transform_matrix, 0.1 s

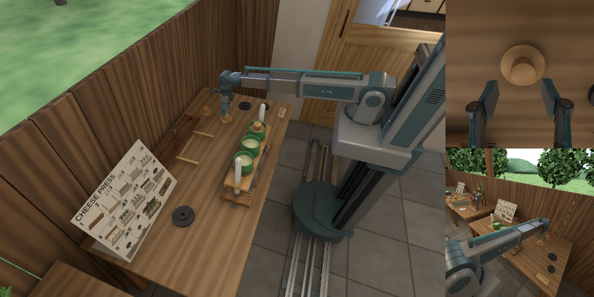R 756 -76 79, 0 0 -100, -3 -100 0, 56. Base. Camera 339 1064 1030, 25 -64 -73, -94 -35 -1
matrix: 1.000 -0.028 -0.002 0.756 -0.028 -1.000 0.004 -0.076 -0.002 -0.003 -1.000 0.079; gripper: 0.056
base: 0.000 0.000 0.000

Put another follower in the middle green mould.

matrix: 1.000 -0.015 -0.001 0.760 -0.015 -1.000 0.000 -0.081 -0.001 0.000 -1.000 0.073
